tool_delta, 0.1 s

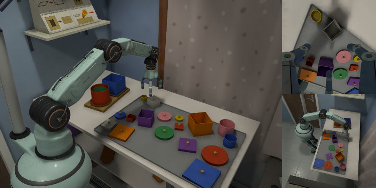R 53 707 1258, 1 100 0, 83 0 -56, 107, tips 0 -62 147, 53 31 147, -53 31 147. Base. Camera 862, -1 51 86, 100 2 0

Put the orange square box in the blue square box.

R500501500500500500501t500500500i500500500m500500500 B498466501
